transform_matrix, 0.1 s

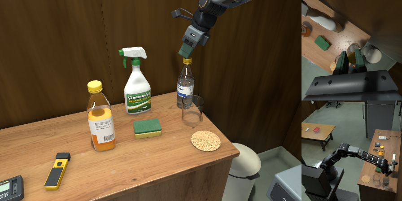R 155 -587 238, 29 -28 -92, -73 -68 -2, 21. Camera 546 108 550, -28 -78 -55, -94 35 -2
matrix: 0.617 -0.733 0.287 0.155 -0.677 -0.680 -0.282 -0.587 0.402 -0.020 -0.915 0.238; gripper: 0.021

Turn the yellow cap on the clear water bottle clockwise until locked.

matrix: 0.837 -0.389 0.385 0.158 -0.362 -0.921 -0.143 -0.583 0.410 -0.019 -0.912 0.238
